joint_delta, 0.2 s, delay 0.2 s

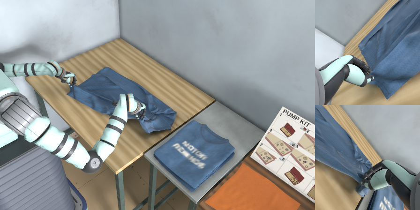R joints 25 38 -8 102 63 -93 41, 523 -299 150, 1 0 -100, 99 14 1, 0, tips 14 35 104, 18 46 105, 4 44 104. L joints 20 40 -34 108 38 -90 84, 461 240 48, 0 0 -100, -98 -21 0, 2, tips 15 -34 103, 18 -49 105, 4 -48 105. Torso joints 320. Base. Camera -125 -1027 1174, 52 49 -69, 72 -70 5

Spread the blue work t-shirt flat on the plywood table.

R439499507553465531506500t502517492i498487494m500497498 L488517504509504517487498t500484493i499512495m500505498 B500500500
